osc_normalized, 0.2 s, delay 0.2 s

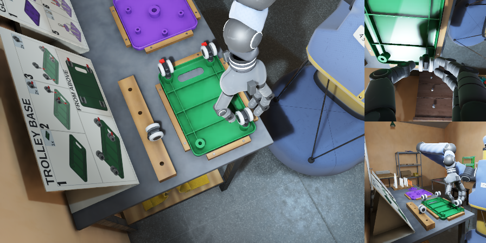R 541 -134 79, 8 27 -96, -95 32 1, 47, tips 0 -35 176, 15 34 179, -15 34 178. Base. Camera 866 29 917, -21 -28 -94, -74 67 -4

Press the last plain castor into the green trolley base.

[0.087, -0.054, 0.102, 0.004, -0.018, -0.216, 0.39, 0.000, 0.000, 0.000, 0.000, 0.000, 0.000, 0.000, 0.000, 0.000, 0.000, 0.000, 0.000]
